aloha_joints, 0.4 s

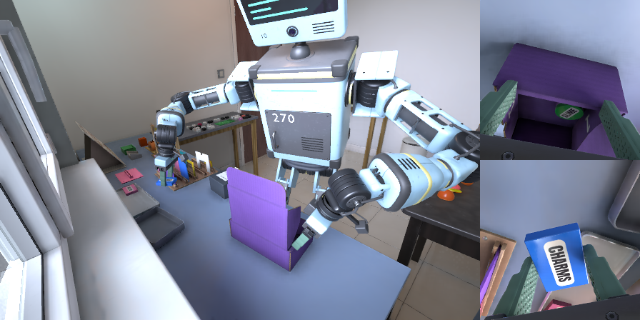R joints 80 73 -75 111 65 -82 107, 432 -445 111, 9 -20 -98, 93 37 1, 49. L joints 78 47 -75 102 87 -68 -50, 449 155 86, -7 -44 -89, 99 -15 0, 90. Torso joints 455. Base. Camera 944 280 552, -76 -51 -41, -53 85 -7
[1.362, 0.820, -1.303, 1.784, 1.525, -1.183, -0.877, 0.82, 1.403, 1.280, -1.317, 1.929, 1.127, -1.439, 1.873, 0.45, 0.455, 0.000, 0.000, 0.000]

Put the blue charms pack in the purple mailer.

[1.346, 0.809, -1.320, 1.764, 1.499, -1.170, -0.883, 0.82, 1.426, 1.172, -1.367, 2.140, 1.062, -1.523, 1.930, 0.41, 0.455, 0.000, 0.000, 0.000]
